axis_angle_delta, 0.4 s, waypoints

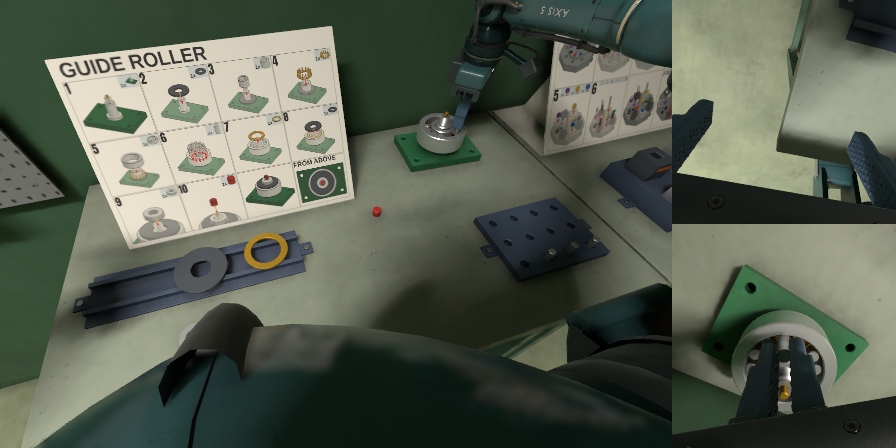R 566 -431 96, 0 -1 -100, -66 75 -1, 11. L 299 353 146, 0 0 -100, 0 -100 0, 110. Base. Head -17 52. Camera 101 -22 466, 59 -18 -78, -29 -96 0

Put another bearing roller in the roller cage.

right position: 0.0 0.0 -1.5; gripper: 2.4
left position: 0.0 0.0 0.0
base: 0.0 0.0 0.0
